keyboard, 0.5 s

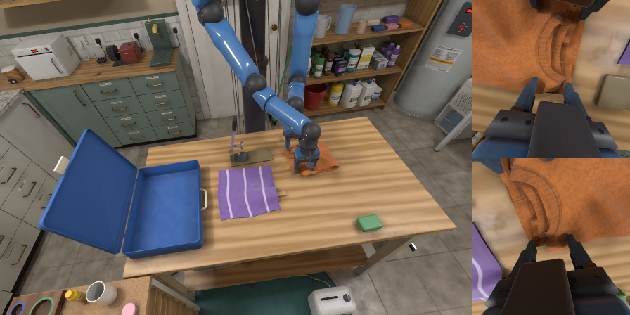R 242 803 609, 4 100 1, 100 -4 8, 64. L 220 802 744, 6 98 -19, -100 4 -9, 54. Base. Camera 837, -6 75 65, 100 8 0

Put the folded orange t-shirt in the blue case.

R> a4 f7 w2 l1 x1 L> a3 f7 w5 k1 l2
